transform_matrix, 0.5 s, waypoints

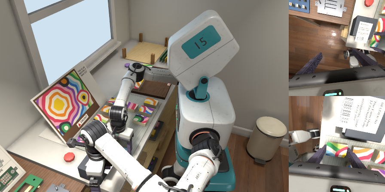R 408 67 887, 0 0 -100, 96 -28 0, 84. L 419 340 1052, 0 0 -100, 0 -100 0, 128. Base. Camera 244 796 1805, 5 -79 -61, -100 -7 1
right matrix: 0.277 0.961 -0.001 0.408 0.961 -0.277 -0.002 0.067 -0.002 -0.001 -1.000 0.887; gripper: 0.084
left matrix: 1.000 0.001 0.001 0.419 0.001 -1.000 0.000 0.340 0.001 0.000 -1.000 1.052; gripper: 0.128
base: 0.000 0.000 0.000

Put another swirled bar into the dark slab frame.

right matrix: 0.283 0.959 0.006 0.408 0.959 -0.283 -0.003 0.067 -0.001 0.006 -1.000 0.899; gripper: 0.071
